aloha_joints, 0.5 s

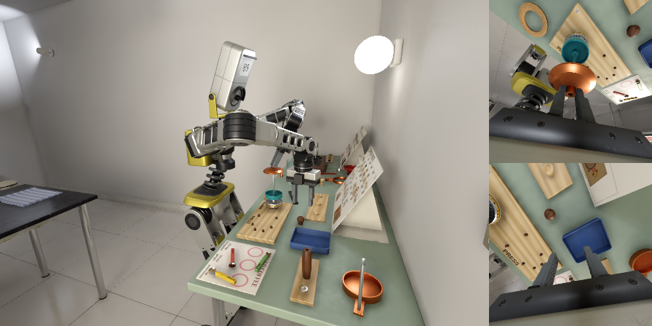R joints 110 36 -117 108 -79 72 -9, 418 -141 942, 0 0 -100, 97 -25 0, 50. L joints 110 32 -101 120 -49 72 -71, 262 34 1026, -39 -23 -89, 50 -87 0, 19. Torso joints 407. Base. Camera 549 -974 1314, -38 89 -26, 92 38 -5
[1.927, 0.560, -1.764, 2.086, -0.859, 1.251, -1.245, 0.17, 1.919, 0.632, -2.035, 1.883, -1.373, 1.257, -0.161, 0.45, 0.407, 0.000, 0.000, 0.000]

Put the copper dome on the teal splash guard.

[1.802, 0.540, -1.872, 2.101, -1.028, 1.134, -1.255, 0.00, 1.920, 0.632, -2.034, 1.883, -1.372, 1.258, -0.161, 0.45, 0.406, 0.000, 0.000, 0.000]
